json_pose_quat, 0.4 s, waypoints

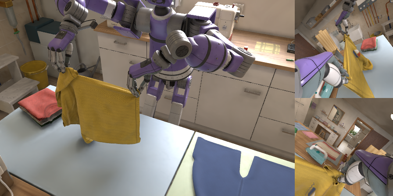R 584 -162 373, 26 2 -97, 96 7 26, 1, tips 19 36 126, 21 53 126, 4 50 125, -12 47 122. L 533 122 333, 8 -12 -99, -51 85 -14, 0, tips 14 -40 124, 22 -51 126, 2 -48 125, -12 -47 122. Base. Camera 1155 478 850, -71 -36 -61, -45 89 0
{"right": {"position": [0.584, -0.162, 0.373], "rotation": [0.087, 0.674, 0.728, 0.096], "gripper": 0.001, "thumb": [0.019, 0.036, 0.126], "index": [0.021, 0.053, 0.126], "middle": [0.004, 0.050, 0.125], "ring": [-0.012, 0.047, 0.122]}, "left": {"position": [0.533, 0.122, 0.333], "rotation": [0.021, -0.266, 0.961, -0.070], "gripper": 0.000, "thumb": [0.014, -0.040, 0.124], "index": [0.022, -0.051, 0.126], "middle": [0.002, -0.048, 0.125], "ring": [-0.012, -0.047, 0.122]}, "base": [0.000, 0.000, 0.000]}

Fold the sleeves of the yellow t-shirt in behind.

{"right": {"position": [0.585, -0.166, 0.374], "rotation": [0.088, 0.674, 0.727, 0.095], "gripper": 0.000, "thumb": [0.016, 0.045, 0.123], "index": [0.020, 0.046, 0.124], "middle": [0.004, 0.047, 0.124]}, "left": {"position": [0.533, 0.124, 0.333], "rotation": [0.021, -0.266, 0.961, -0.068], "thumb": [0.020, -0.076, 0.104], "index": [0.019, -0.026, 0.113], "middle": [0.005, -0.038, 0.119]}}
